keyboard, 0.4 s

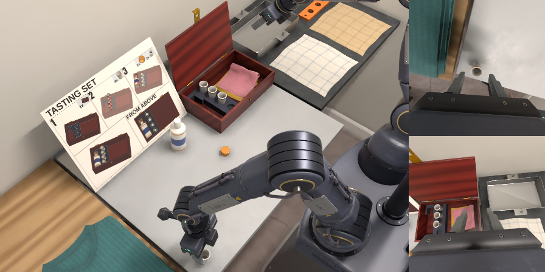R 194 903 1170, -44 82 37, 65 0 76, 45. L 7 1080 443, 15 99 -6, 43 -1 90, 56. Base. Camera 1149, 1 80 61, 100 -1 0

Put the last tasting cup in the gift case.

L> f14
